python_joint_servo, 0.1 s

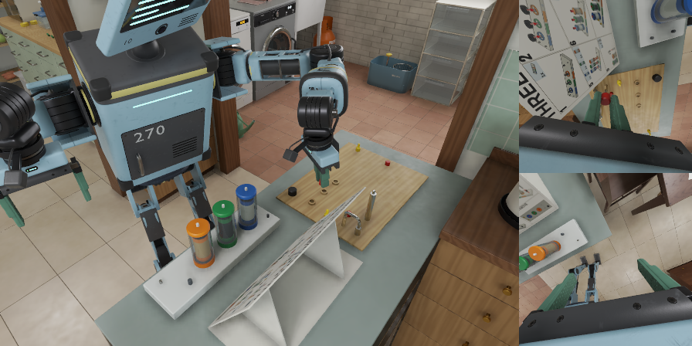R joints 131 65 -83 113 -69 111 -127, 391 -331 1183, 0 0 -100, 0 -100 0, 110. L joints 121 40 -96 93 91 -97 -53, 531 252 1063, 5 17 -98, -97 26 0, 17. Torso joints 465. Base. Camera 1023 -263 1650, -65 42 -63, 56 83 -2
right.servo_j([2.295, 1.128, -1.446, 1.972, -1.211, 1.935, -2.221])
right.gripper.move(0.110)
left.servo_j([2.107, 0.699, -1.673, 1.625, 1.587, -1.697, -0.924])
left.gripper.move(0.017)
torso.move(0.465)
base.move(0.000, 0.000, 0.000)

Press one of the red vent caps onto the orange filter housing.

left.servo_j([2.104, 0.609, -1.664, 1.669, 1.615, -1.698, -0.789])
left.gripper.move(0.007)
